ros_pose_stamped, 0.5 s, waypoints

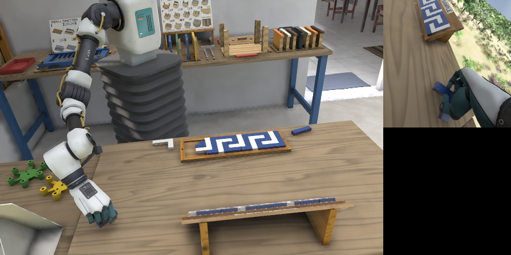R 498 -556 865, 0 0 -100, 99 14 0, 8, tips 18 30 107, 18 62 108, 7 45 63, -10 42 56, -22 41 51. Base. Camera 1150 -766 1536, -64 57 -52, 70 71 -8
pose: {position: {x: 0.4981, y: -0.5557, z: 0.8650}, orientation: {x: -0.657, y: -0.754, z: -0.001, w: 0.002}}
gripper: {position: 0.0084}
thumb: {thumb_x: 0.0183, thumb_y: 0.0299, thumb_z: 0.1070}
index: {index_x: 0.0178, index_y: 0.0618, index_z: 0.1078}
middle: {middle_x: 0.0065, middle_y: 0.0448, middle_z: 0.0630}
ring: {ring_x: -0.0102, ring_y: 0.0422, ring_z: 0.0562}
little: {little_x: -0.0217, little_y: 0.0414, little_z: 0.0508}
base: {forward: 0.0000, left: 0.0000, turn_left: 0.000}

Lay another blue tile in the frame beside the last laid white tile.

pose: {position: {x: 0.4972, y: -0.5529, z: 0.8677}, orientation: {x: -0.656, y: -0.754, z: 0.000, w: 0.001}}
gripper: {position: 0.0000}
thumb: {thumb_x: 0.0184, thumb_y: 0.0410, thumb_z: 0.1009}
index: {index_x: 0.0199, index_y: 0.0500, index_z: 0.1014}
middle: {middle_x: 0.0065, middle_y: 0.0449, middle_z: 0.0630}
ring: {ring_x: -0.0101, ring_y: 0.0436, ring_z: 0.0555}
little: {little_x: -0.0210, little_y: 0.0405, little_z: 0.0513}
base: {forward: -0.0504, left: 0.0824, turn_left: 0.099}
